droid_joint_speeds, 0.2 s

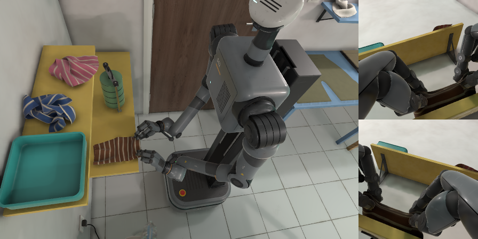R joints -12 8 -39 65 10 69 -4, 431 -51 34, 87 46 -16, 18 0 98, 0, tips 16 34 124, 23 47 124, 6 46 124, -14 43 56. L joints -10 12 -47 66 22 69 -12, 430 37 33, 88 -44 -16, -19 0 -98, 0, tips 15 -34 124, 24 -48 124, 6 -48 125, -14 -43 56. Torso joints 717. Base. Camera 456 503 1026, -21 -53 -82, -97 18 14

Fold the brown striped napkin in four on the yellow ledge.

[-0.19, 0.21, -0.08, 0.65, 0.25, -0.66, -0.05, 1.00, -0.002, -0.029, 0.017, 0.000, 0.010, 0.005, 0.000, 0.007, 0.005, 0.000, 0.000, 0.000, -0.22, 0.11, 0.13, 0.57, 0.05, -0.63, 0.02, 1.00, 0.002, -0.004, -0.001, 0.000, 0.000, 0.000, 0.000, 0.000, 0.000, 0.000, 0.000, 0.000, 0.004, 0.000, 0.000, 0.00]
